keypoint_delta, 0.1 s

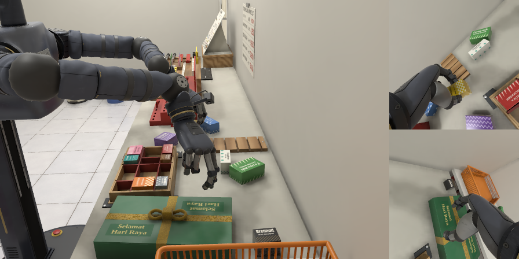R -12 426 729, -15 98 -10, 62 1 -79, 66, tips 15 6 124, 24 87 126, 7 87 125, -10 40 66, -21 39 60. L -30 441 1123, 0 100 0, -99 0 17, 29, tips 15 -23 124, 24 -67 125, 10 -67 125, -10 -40 60, -21 -40 55. Base. Camera 535, -2 38 92, 100 4 0

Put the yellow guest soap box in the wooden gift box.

R524501485494499473508497499t500500500i500500500r500500500l500500500 L485487482516501504484501498t505455479i496524491m495524489r500499497l500500499 B500500500
